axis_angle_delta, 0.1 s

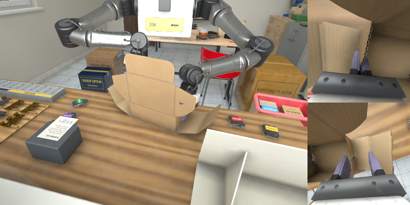R 459 -97 128, 43 -14 -89, -32 -95 0, 50. L 550 132 37, 24 -9 -97, -35 -94 0, 3. Base. Camera 1151 101 480, -83 -12 -54, -15 99 1

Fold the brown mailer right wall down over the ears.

right position: -1.5 -3.4 1.3; rotation: 0.33 0.94 -0.07 20.6
left position: -0.3 0.0 -0.6; rotation: 0.11 -0.94 0.33 0.3; gripper: 0.0
base: 0.0 0.0 0.0
